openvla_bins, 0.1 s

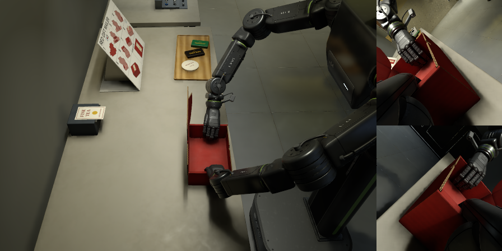R 101 39 1318, -10 73 67, -2 67 -74, 21, tips 12 23 104, 18 56 104, 3 57 105, -11 58 102, -23 58 92. L 101 204 1158, -10 60 79, 3 80 -60, 23, tips 11 -21 104, 17 -56 105, 3 -57 104, -10 -58 102, -23 -60 92. Base. Camera 991, 1 -70 -72

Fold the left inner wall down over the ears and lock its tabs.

128 119 119 123 129 127 124 128 128 128 128 128 128 128 128 128 128 128 128 128 130 127 128 121 119 132 128 128 124 128 128 128 128 128 128 128 127 128 128 128 128 128 128 128 128 128 128
